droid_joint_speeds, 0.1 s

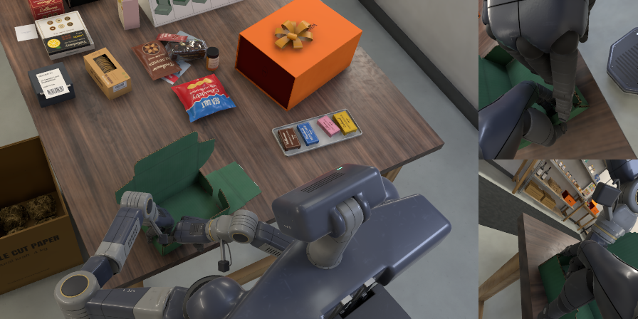R joints 74 -5 -114 109 -2 -60 -13, 386 82 64, 26 9 -96, 63 74 24, 74, tips 15 -12 123, 15 110 122, 6 43 74, -10 40 66, -22 39 60. L joints 37 73 -104 83 85 -59 -44, 465 122 18, 3 32 -95, -3 95 32, 5, tips 14 -34 124, 25 -53 123, 5 -54 123, -10 -43 56, -22 -42 51. Torso joints 689. Base. Camera -178 476 1496, 41 -41 -82, -60 -80 10

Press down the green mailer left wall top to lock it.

[0.00, 0.00, 0.00, 0.00, 0.00, 0.00, 0.00, 0.39, 0.000, 0.000, 0.000, 0.000, 0.000, 0.000, 0.000, 0.000, 0.000, 0.000, 0.000, 0.000, 0.000, 0.000, 0.000, 0.00, 0.00, 0.00, 0.00, 0.00, 0.00, 0.00, 1.00, 0.000, 0.000, 0.000, 0.000, 0.017, -0.009, 0.000, 0.000, 0.000, 0.000, 0.000, 0.000, 0.000, 0.000, 0.000, 0.000, 0.000, 0.000, 0.00]
